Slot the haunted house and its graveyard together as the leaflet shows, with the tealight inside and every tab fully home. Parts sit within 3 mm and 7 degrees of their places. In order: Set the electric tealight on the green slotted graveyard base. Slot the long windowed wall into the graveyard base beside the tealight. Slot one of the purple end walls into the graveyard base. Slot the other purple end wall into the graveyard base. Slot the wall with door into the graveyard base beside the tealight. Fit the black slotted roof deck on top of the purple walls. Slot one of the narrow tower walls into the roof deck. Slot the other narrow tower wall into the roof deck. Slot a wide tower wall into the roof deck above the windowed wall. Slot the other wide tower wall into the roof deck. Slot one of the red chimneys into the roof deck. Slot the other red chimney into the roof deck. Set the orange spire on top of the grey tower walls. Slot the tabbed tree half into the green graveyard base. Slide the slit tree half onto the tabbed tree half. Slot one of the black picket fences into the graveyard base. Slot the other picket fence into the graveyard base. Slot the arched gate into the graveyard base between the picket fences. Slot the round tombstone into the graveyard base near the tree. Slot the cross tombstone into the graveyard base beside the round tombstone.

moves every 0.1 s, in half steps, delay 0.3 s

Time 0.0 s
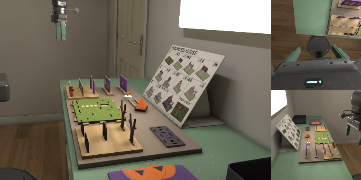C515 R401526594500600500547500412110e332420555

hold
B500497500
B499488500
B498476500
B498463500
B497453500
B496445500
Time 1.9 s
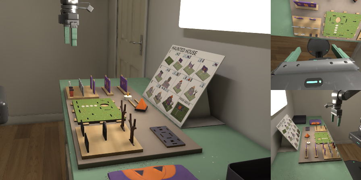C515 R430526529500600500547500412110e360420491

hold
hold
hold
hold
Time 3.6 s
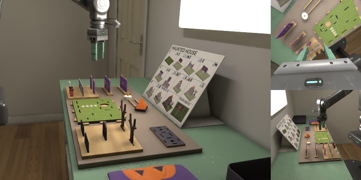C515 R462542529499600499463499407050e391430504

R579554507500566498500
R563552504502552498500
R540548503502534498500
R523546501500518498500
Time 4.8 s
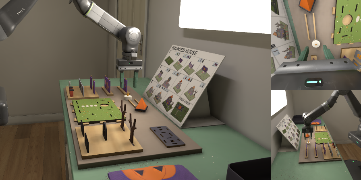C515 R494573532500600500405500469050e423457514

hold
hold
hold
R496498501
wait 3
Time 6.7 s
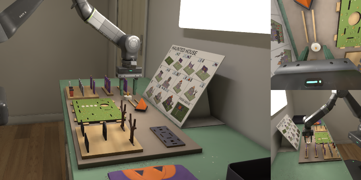C515 R494582532500600500405500469050e427461516

hold
hold
R498498498500500500480
hold
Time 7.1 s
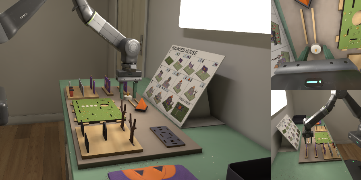C515 R494585532500600500405500469050e428463517

hold
R498500500
hold
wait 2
R498500500500500500495
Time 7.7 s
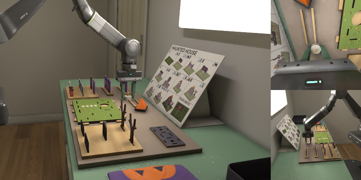C515 R494585532500600500405500469035e428463517

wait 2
R498478498
R498454498
R500426498
R498416498
R492426492
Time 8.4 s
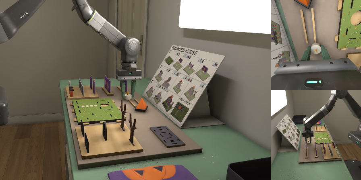C515 R494582532500600500405500469035e427462516

R483450481
R471472462
R459488448
R448502436
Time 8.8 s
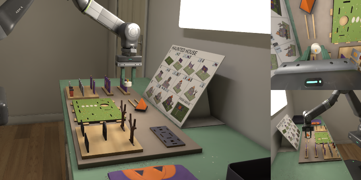C515 R493567531500600500405500469035e421454513

R443512431
R442520427500500502500
R445526429
R453530439
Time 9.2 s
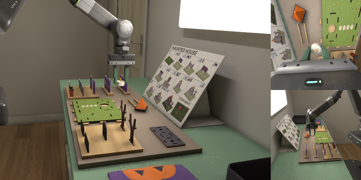C515 R484566519500600500405500469035e416446507

R461532454500500500500
R475534471
R486534483
R492530492
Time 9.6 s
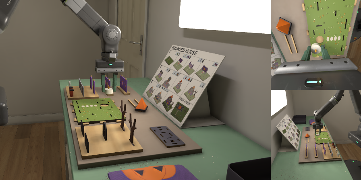C515 R473572506499600501405500469035e413442501

R495524497
R498516498
R498510500
R498504500
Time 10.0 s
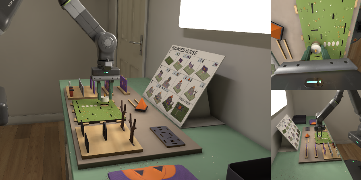C515 R470579502499600501405500469035e416444500

hold
hold
hold
hold
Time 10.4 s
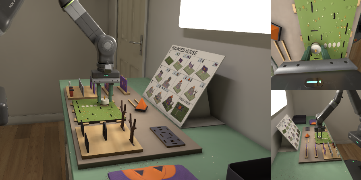C515 R470581502499600501405500469035e418446501

hold
R498500500
R498504500502500500500
R498506500
R500508500
R498508500
R498510500
R498508500
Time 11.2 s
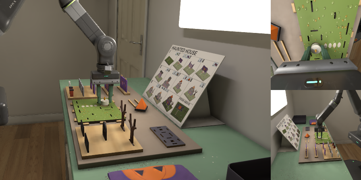C515 R470582502499600502405500469035e418446501

hold
hold
hold
hold
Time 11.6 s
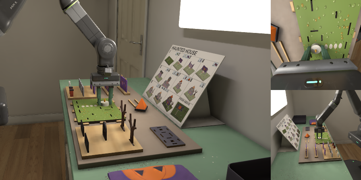C515 R470584502499600502405500469035e420448501

R498500500500500500512
hold
hold
hold
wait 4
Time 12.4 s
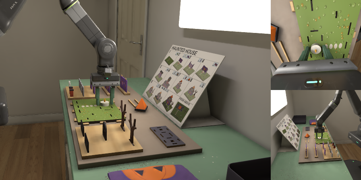C515 R470584503499600502405500469047e420448501

R498478498
R498456500
R501442512
R507438529
R512444555
R517452576
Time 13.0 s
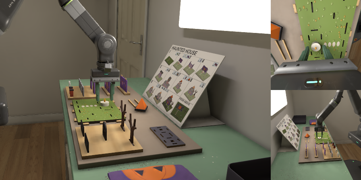C515 R470578503499600502405500469047e417445500

R521460592
R523466599
R522474606500500498500
R524478605
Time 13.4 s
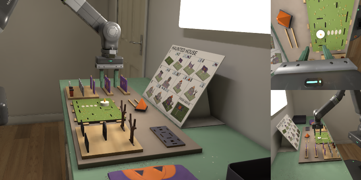C515 R474567516499600501405500469047e411441503

R524486605500500500500
R524492605
R524500605500500500500
R523504601
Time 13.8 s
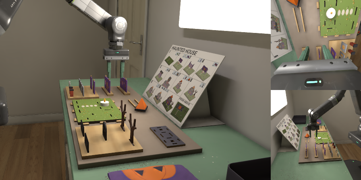C515 R479562538500600501405500469047e410444513

R520514586
R515526564
R509540541
R503550524
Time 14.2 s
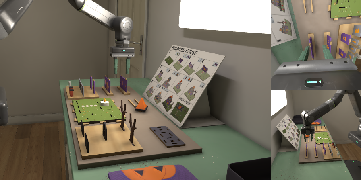C515 R485562560500600500405500469047e413453525

R500546510
R500536502
R499522496
R499512496
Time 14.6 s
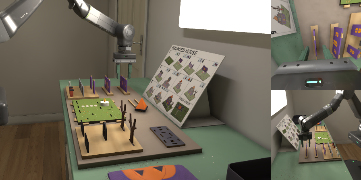C515 R487571568500600500405500469047e417462532

hold
hold
hold
R500498498500500500460
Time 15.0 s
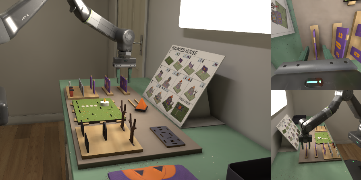C515 R487576568500600500405500469047e419465533

R500498498500500500460
R498498498500500500460
hold
R498498500500500498465
hold
R500500498500500500500
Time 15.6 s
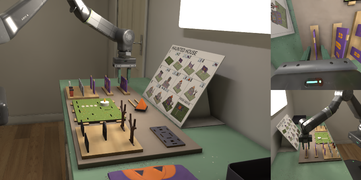C515 R487576568500600500405500469024e419465533

hold
hold
hold
hold
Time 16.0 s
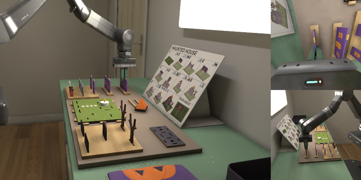C515 R487576569500600500405500469003e419465534

hold
R498478498
R497456497
R497436486
R495434470
R490442447
R485456425
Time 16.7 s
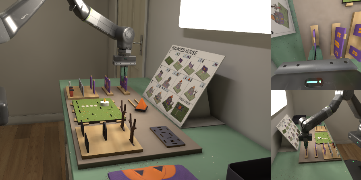C515 R487572568500600500405500469003e417462532

R483470409
R484480401
R483488397
R482494395
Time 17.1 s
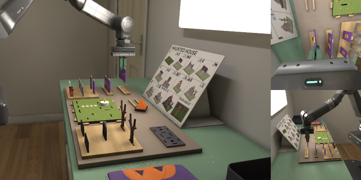C515 R485560558500600500405500469003e413453524

R480502396
R481508398
R481514398
R483518399
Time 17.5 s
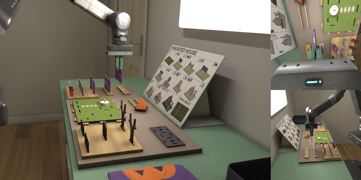C515 R481557537500600501405500469003e410444513

R485524415
R487528435
R491532459
R494532475
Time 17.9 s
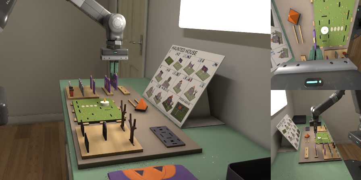C515 R478560515500600501405500469003e409440503

R495532489
R497528497
R500518500
R498510500
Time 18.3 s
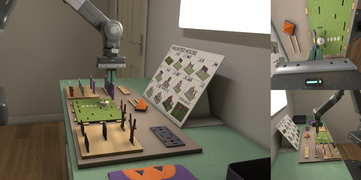C515 R476567505500600500405500469003e412441499

hold
R498500500
hold
hold
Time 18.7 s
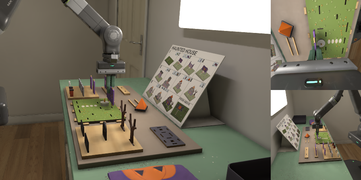C515 R476572504500600500405500469003e415443500

hold
R498502500
R498506500
R498508498
R498506498
R498508500
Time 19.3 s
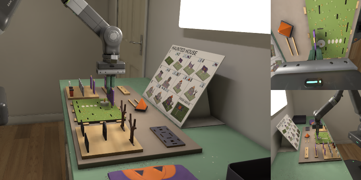C515 R476572504500600500405500469003e415443500

R498510500
R498510500
R498508498
hold
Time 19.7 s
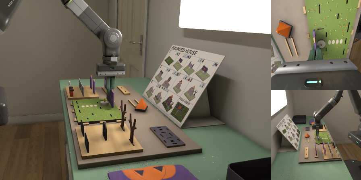C515 R476574504500600500405500469003e416444501

hold
R498502500500500500513
hold
hold
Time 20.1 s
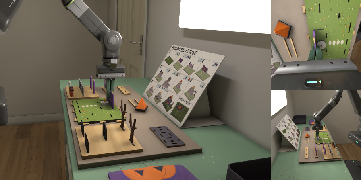C515 R476576504500600500405500469003e417445501

hold
hold
hold
hold
hold
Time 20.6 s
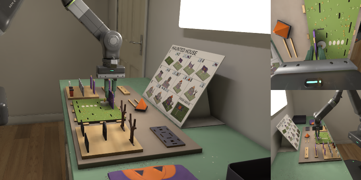C515 R476576504500600500405500469016e417446501

hold
hold
R498482498
R498464498
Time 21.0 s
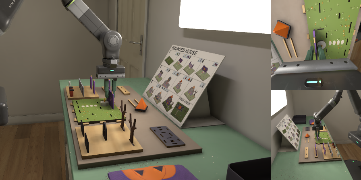C515 R476576504500600500405500469016e417446501

R498454500
R498452502
R494458510
R486464522
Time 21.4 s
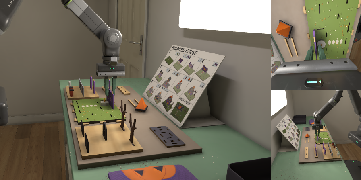C515 R476573504500600500405500469016e415444500

R474470539
R466474557
R458482569
R453486574
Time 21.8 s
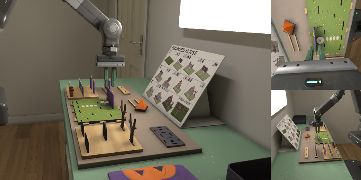C515 R474564506500600500405500469016e410439500

R452490577
R452494579
R452498579
R453502574
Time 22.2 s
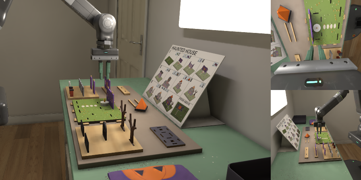C515 R467560520500600500405500469016e402436505

R461508562
R470514548
R480522531
R488530519
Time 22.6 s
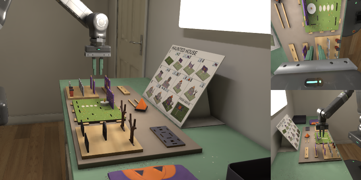C515 R457560537500600500405500469016e396435512

R494542508
R498550500
R500548498
R500538498
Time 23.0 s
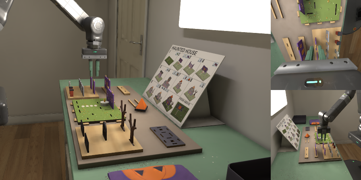C515 R452564545500600500405500469016e396438518

R497524497
R497510497
R500502498
hold
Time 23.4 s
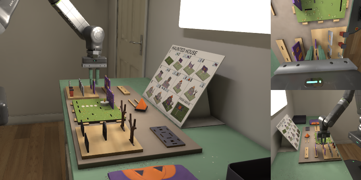C515 R452574546500600500405500469016e401442522

hold
hold
R498500498500500500484
hold
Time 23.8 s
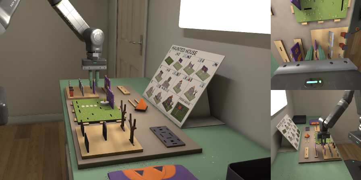C515 R452576545500600500405500469016e402443523

hold
hold
hold
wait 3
R500480498
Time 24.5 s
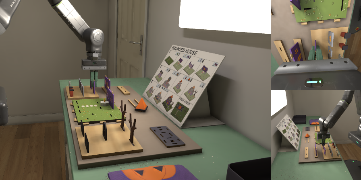C515 R452576545500600500405500469003e402443523

R500464498
R503456487500492500500
R508460473500480500500
R516464453500464500500
R522466433500448500500
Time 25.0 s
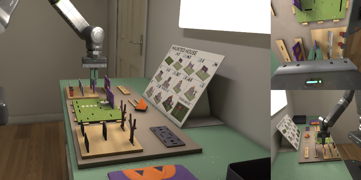C515 R452573545500600500405500469003e400441521

R528466418500438500500
R533468410500432500500
R534470408500428498500
R534474406498426498500
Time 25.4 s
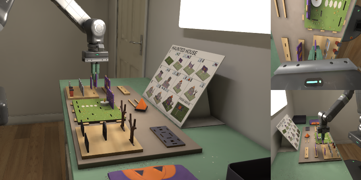C515 R456565536500600500416500446003e398437513

R532476407498426500500
R532478408500426500500
R532482408500428500500
R531486411498430498500
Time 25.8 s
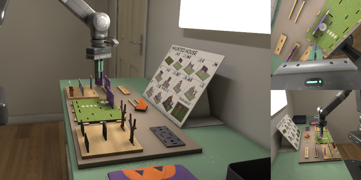C515 R463559517500600500454500411003e399434502

R526492424498440498500
R519498440500452500500
R511508460500468500500
R507516478498482498500
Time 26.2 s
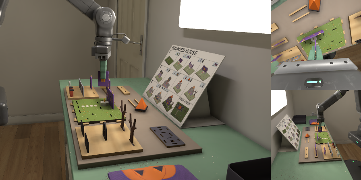C515 R470555497500600500505500400003e402433493

R503528493498492498500
R502540500
R502548502
R500550500
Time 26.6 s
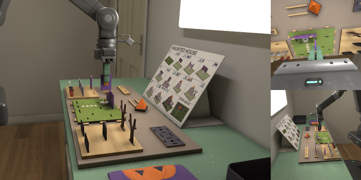C515 R473557488500600500530500405003e405435490

R500544500
R500536500
R500522502
R498512500
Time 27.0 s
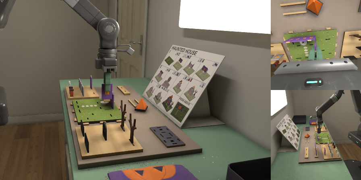C515 R474566488500600500531500405003e412439491

hold
hold
R498498500
hold
